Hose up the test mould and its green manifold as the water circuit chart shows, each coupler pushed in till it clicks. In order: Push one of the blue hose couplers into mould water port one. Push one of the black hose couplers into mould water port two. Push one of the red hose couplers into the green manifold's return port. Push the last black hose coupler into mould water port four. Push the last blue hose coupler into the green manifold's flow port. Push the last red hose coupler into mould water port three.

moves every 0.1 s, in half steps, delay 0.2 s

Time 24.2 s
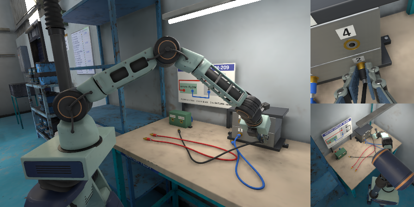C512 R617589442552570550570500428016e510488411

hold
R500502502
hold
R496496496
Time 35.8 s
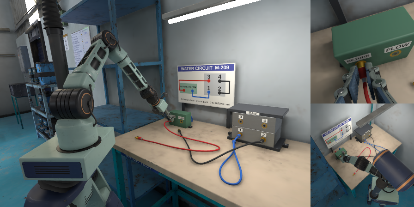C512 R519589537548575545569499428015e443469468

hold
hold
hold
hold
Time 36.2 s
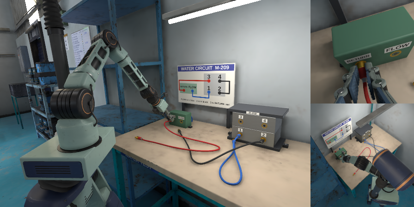C512 R519589537548575545570499428015e443469468

R502502502
R500500500
hold
R498500498
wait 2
R498500496500500500521
hold
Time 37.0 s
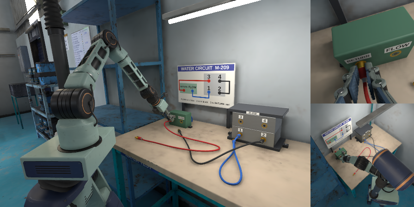C512 R519589537548575545570499428015e442469468

R498500498
hold
hold
hold
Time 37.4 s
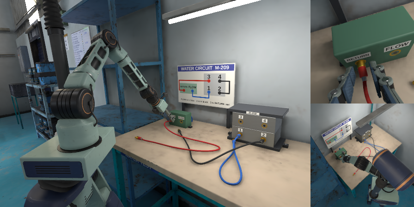C512 R518589537548575546570499428036e442469468

R498496498
R493488493
R484472482
R470452467500496500500
R467444453502490498510
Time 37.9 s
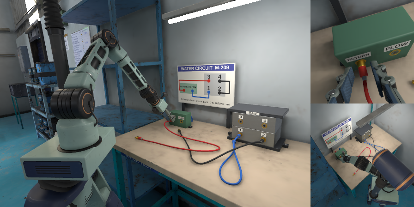C512 R517587535548575545570499428036e440466466

R480450442505478493500
R495468436509470491500
R511488434511466493500
R521502433512464495500
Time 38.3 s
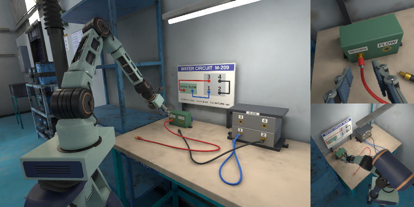C512 R512576524544572553578499437046e441454453

R529512435508464497500
R532518436500462500500
R532522436494462503500
R535524434492464505500
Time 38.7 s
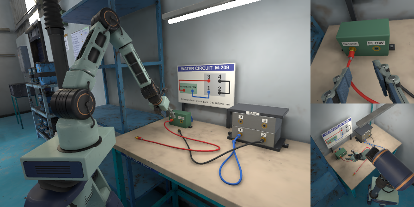C512 R517577510531567568592499460046e458453445

R535524432492468503500
R532522436494476501500
R523514453498488500500
R515508470
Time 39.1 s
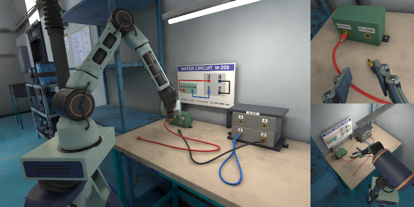C512 R524581495512570570599499484046e472457440

hold
R500502498500500500500
hold
hold
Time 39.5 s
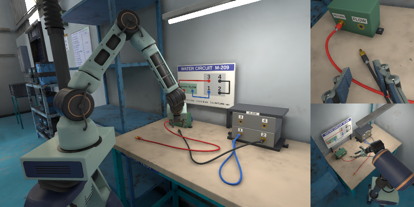C512 R526583490509570570599500487046e474459439

R503506510500498500488
R508514519500494500500
R513522531500484500500
R514528539500476500500
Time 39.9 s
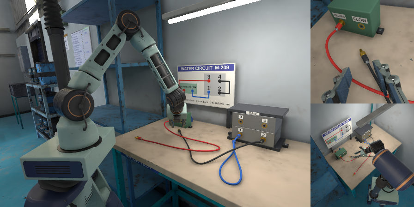C512 R527584491508570571599500489041e476460440

R515534543500474500500
R512538541500476500500
R507536531502486500500
R504530522502496500500
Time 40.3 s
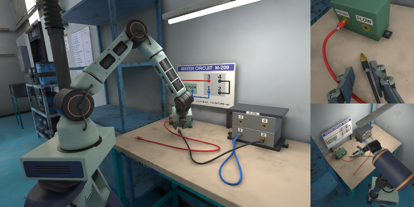C512 R530591500496571571600500506034e483471446

R501524514
R499520510
R500512504
R500506502500500500490
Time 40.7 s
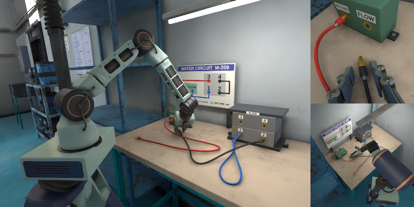C512 R531597504492570571599500511034e486476448

R500506502498500500490
R500506502498500500490
R498506500500500500470
hold
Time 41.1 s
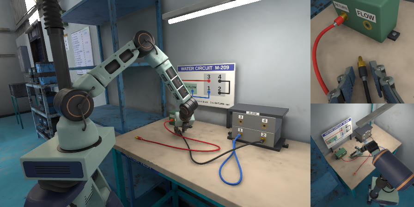C512 R531597505492570571599500511026e486476448

hold
hold
hold
hold
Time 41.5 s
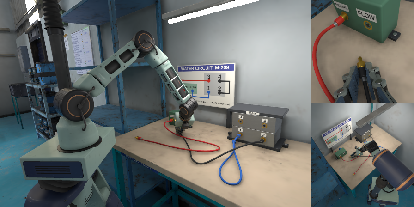C512 R531597505492570571599500511015e487477448

hold
R502492498
R505478493
R509448487
R514426480500502500500
R521414472500506500500
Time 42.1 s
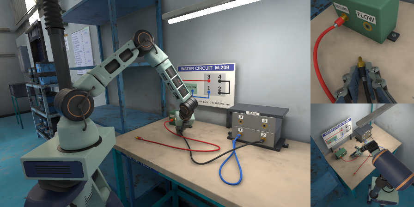C512 R532592503493570571599500510015e485473446

R528414465500510500500e467450471
R540416456500518500500
R545424449500524502500
R554436440500526502500
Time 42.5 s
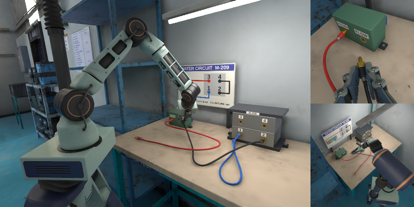C512 R537576497497570571600500504015e478461439

R560450435500526500500
R565462433500528500500
R567472429500530500500
R571482426500530500500
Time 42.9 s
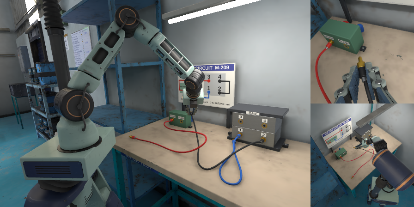C512 R551562482513570570598500481015e475455432

R571490424500528498500
R571496424500528498500e519508490
R571500426500528500500e521512494
R571502426500530500500e523514492
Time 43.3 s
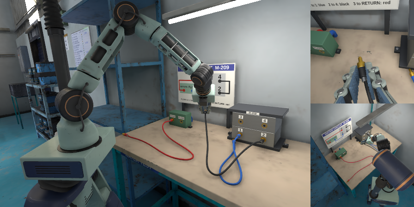C512 R566559465528569566592500460015e478456428

R572504424500530498500
R571504426500528498500
R573506426500526498500
R575510428500524500500
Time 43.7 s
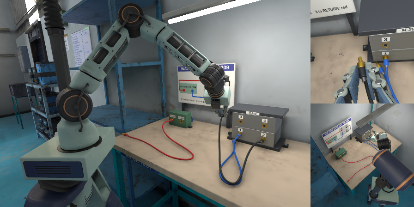C512 R580559450541569560583500444015e484459425

R575516430500518500500
R573530444500510498500
R568542463500506498500
R559542486
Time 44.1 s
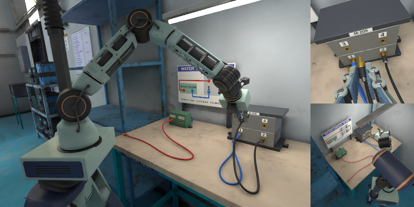C512 R598563433549569553573501432015e494468421

R547534505
R532520517
R520510518
R509504511
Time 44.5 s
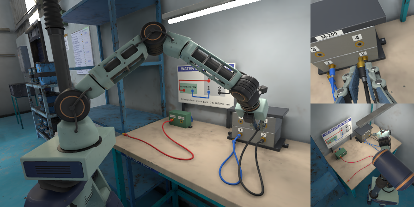C512 R608571432550569552572501431015e502478420

hold
hold
hold
hold
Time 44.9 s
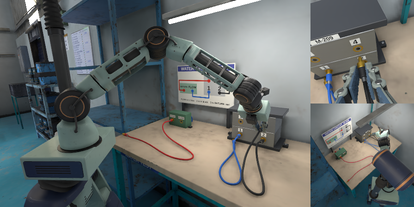C512 R610571434550569552572500431015e503479421

R505498508
R512498515
R516498516500502500500
R516500514
R511500511
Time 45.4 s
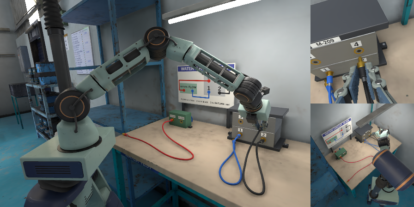C512 R612571436550569552572500431015e503480422

R509500509
R507500507
R505504508
R509502509
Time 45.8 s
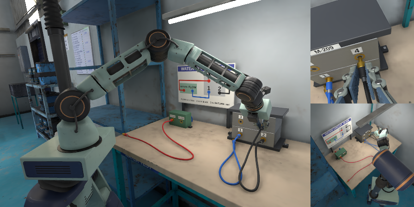C512 R614571439551569552571500430015e504482422

R511498513
R518496520
R525496526
R525494528
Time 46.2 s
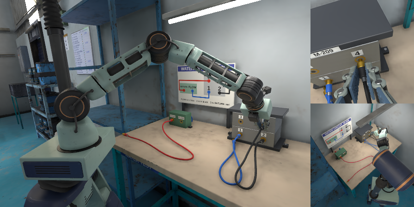C512 R616571440550570552572500430015e505484423

R529494531
R525494528
R523494526
R516496518
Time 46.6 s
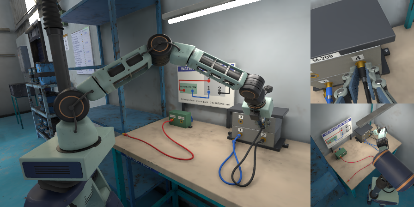C512 R617571441549571551572501430015e506486424

R507496511
R502498504e496494502
R498498498
R496498498
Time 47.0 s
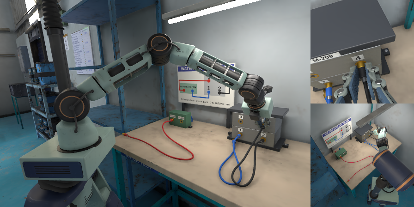C512 R617572441550570551571500430015e505484424

hold
hold
R498498498500498500521
hold
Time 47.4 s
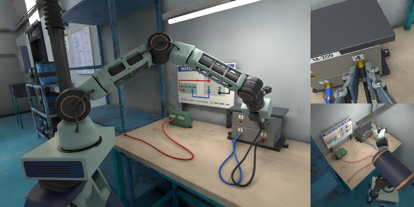C512 R617572441551569552571500430015e505484424

hold
hold
hold
hold
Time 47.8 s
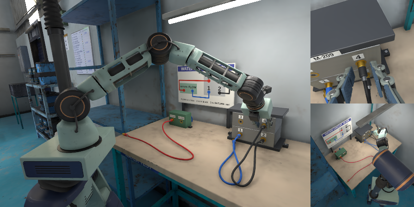C512 R616571441551569552572500430036e505484424

R496496498
R491488491
R482474480
R468458467
R450448465500498500510
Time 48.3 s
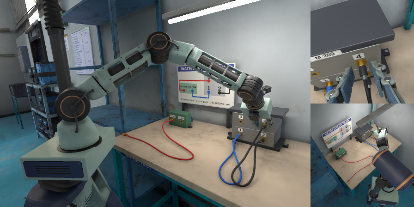C512 R614569438551569552572500430036e503481423

R433448471500494502500
R423470492498492502500
R417504519498490502500
R426536538498488502500
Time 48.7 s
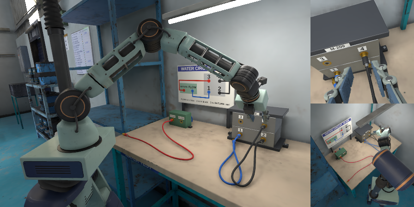C512 R603559433550569553573500432046e494467421

R442564542498488504500e496506521
R460578536498490504500e512522523
R473578529498492502500
R484562520498494500500
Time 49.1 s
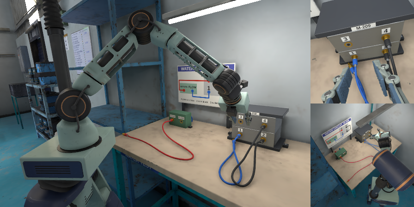C512 R588569441544570556578500438046e492467425

R491542511
R495522507
R498510502
hold
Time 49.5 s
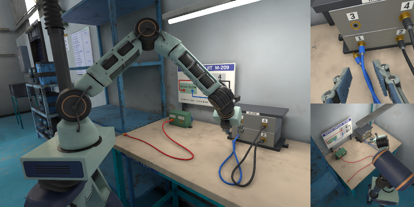C512 R585581445542571557580500441046e495471426

hold
hold
R505504508500500500506
R512512517
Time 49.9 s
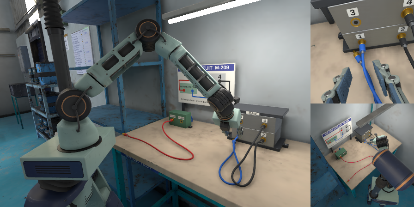C512 R585581445542571557580500441046e495471426

R521526530
R528538541
R529544543
R526544539500500500500
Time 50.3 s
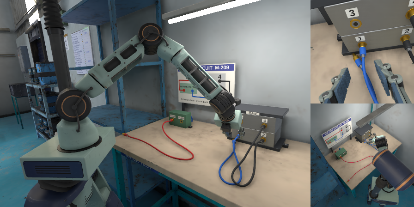C512 R589586450542571557581500441052e498477429

R521538528
R512530517
R507522509
R505518506
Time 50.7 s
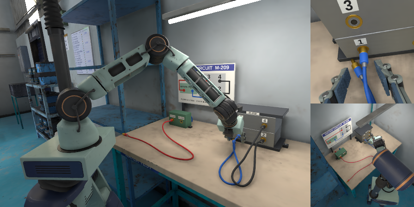C512 R594595457542571557581500441052e502485431

hold
R500502500
hold
R500500500500500500460
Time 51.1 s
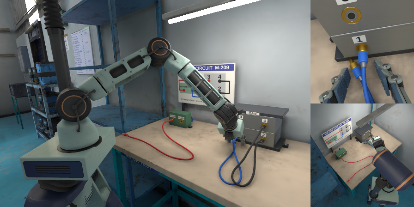C512 R595597458542571557581500441052e503487432

R500500500500500500460
R500500500500500500460
R500500500500500500460
hold
hold
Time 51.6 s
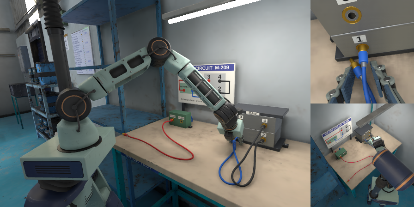C512 R594597458542571557581500441019e503487432

hold
hold
R495500492
R482500484500500500500
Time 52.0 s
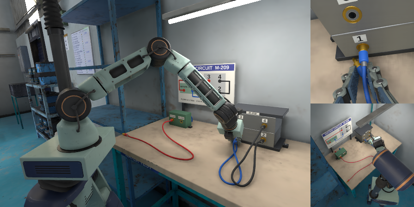C512 R594597458541571557581500441018e503487431

R462500480500494500500
R442500484500484500500
R438500500500476500500
R442500518500472502500e496496504
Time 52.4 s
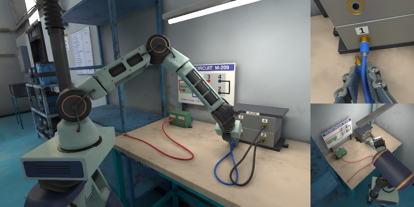C512 R588597454539571559584499445016e502483430

R448502524500476502500e495500511
R450504523500484502518
R452502519
hold
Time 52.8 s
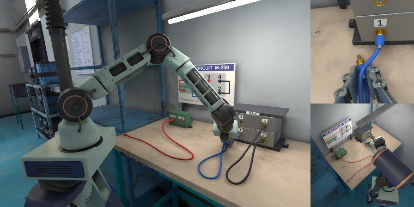C512 R582597456531571563590500456023e502483430

R487500509
R491498509
R489490507500494500500
R488480503500492500510
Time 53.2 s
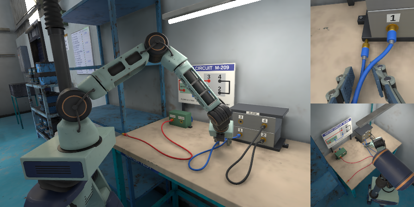C512 R579597457530571564590500457036e501482431

R485464493502488498500
R484448486504484498500
R483444476504482500500
R483446468502484498500
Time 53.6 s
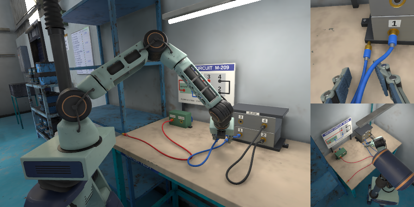C512 R577591455525571566593500464048e500479428

R487458471502488498500
R490472481
R497484490
hold
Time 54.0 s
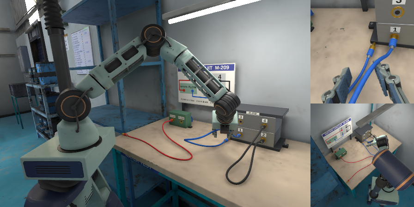C512 R575583450520570569596501471047e499476425

hold
hold
hold
hold
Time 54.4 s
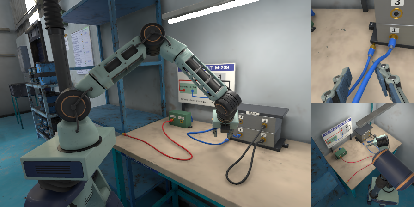C512 R575583449520570569596501472047e499475424

R496490496498502498494
R493486495496504500500
R493482493490510501500
R495482490484516504497
R491476491481520506500
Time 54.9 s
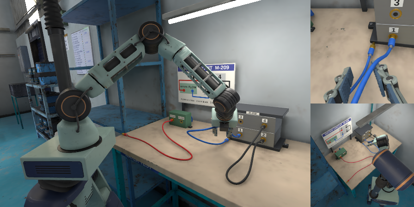C512 R574581448522573565595501467041e496472426

R491476491479522508500
R493480491481522508500
R493484493483520506500
R495486492486514505500
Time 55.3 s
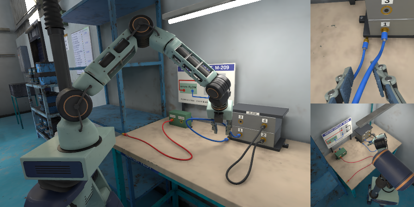C512 R572576446526584548587501451038e487465432

R495486494492508503503
hold
R498498498
hold
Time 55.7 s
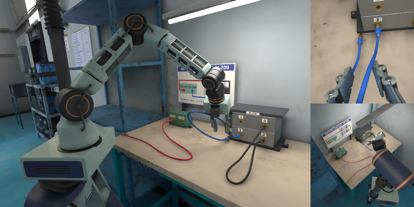C512 R571574445527587542584500446041e483463435

hold
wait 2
R503502494500504500505
R505504487500510500500
R506504481500518500500
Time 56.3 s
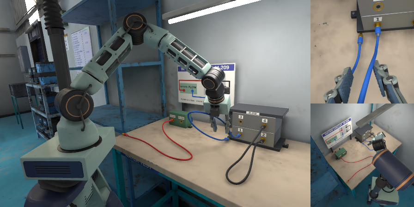C512 R572574445527587542584500446044e483463435

R508504481500526500500
R512506479500534500500
R512508479500536500500e488500519
R510508479500534500500
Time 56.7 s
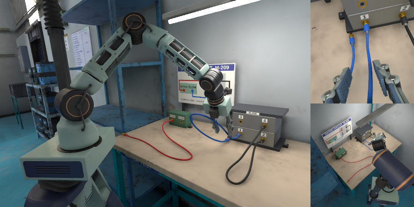C512 R574576440536587535569500428046e482463436

R508508479498530500500
R508508481498522500500
R507506485500514500500
R503504492
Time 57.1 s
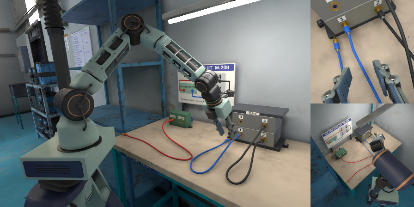C512 R575578436542587527554500416046e480463439

hold
hold
R501502510500500498485
R504504522502498496500
